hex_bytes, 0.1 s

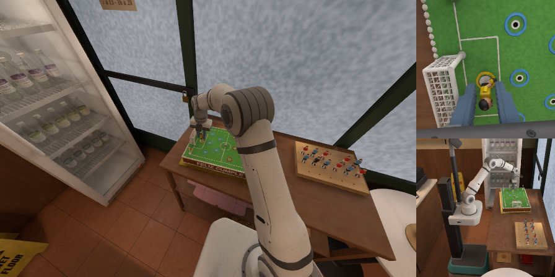R -37 577 567, 0 100 0, 96 0 -29, 23. Base. Camera 679, 0 72 69, 100 0 0

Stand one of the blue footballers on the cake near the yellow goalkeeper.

8017FF79A800800800C96800800800
